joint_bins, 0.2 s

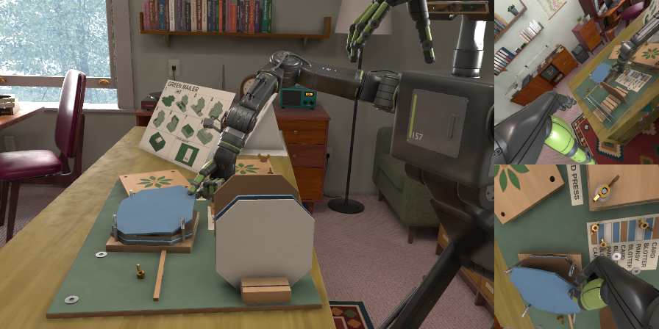R joints 105 40 -123 87 85 -40 -150, 651 -210 98, 87 34 -36, -32 -18 -93, 0, tips 17 40 124, 17 53 126, 6 45 63, -10 43 56, -22 42 51. L joints 114 41 -56 83 96 -105 14, 461 202 460, 0 0 -100, -83 56 0, 96, tips 15 12 123, 21 -106 124, 4 -106 125, -13 -107 122, -28 -104 102. Torso joints 396. Base. Camera 998 764 508, -43 -85 -31, -90 44 2

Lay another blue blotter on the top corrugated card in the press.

120 129 133 120 143 130 116 0 128 128 128 128 128 128 128 128 128 128 128 128 128 128 128 128 128 128 128 128 128 128 255 128 128 128 128 128 128 128 128 128 128 128 128 128 128 128 128 128 128 128
